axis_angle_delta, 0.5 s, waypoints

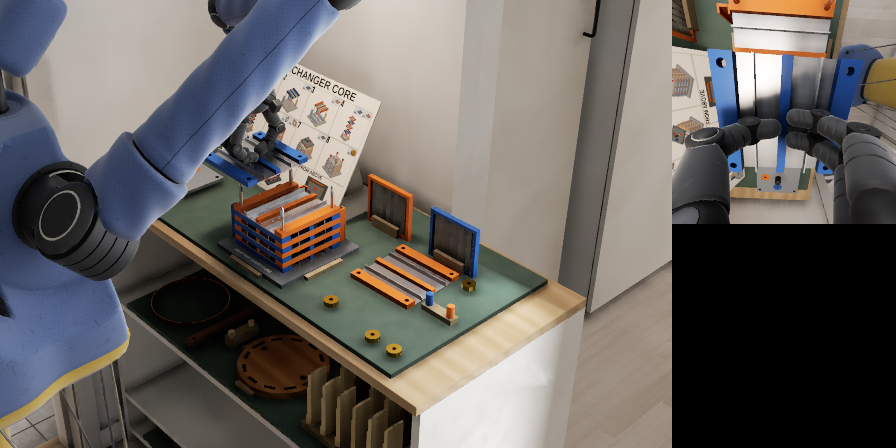R 608 29 208, 0 1 -100, -100 0 0, 5, tips 0 -15 159, 15 12 161, -15 12 160. Camera -580 -1558 1247, 57 64 -52, 75 -67 0

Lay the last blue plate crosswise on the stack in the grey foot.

position: 1.0 -8.6 -0.3; rotation: -0.99 0.16 -0.03 0.3; gripper: 0.0; thumb: 0.0 0.6 -0.4; index: 0.0 -0.5 -0.2; middle: 0.0 -0.5 -0.2
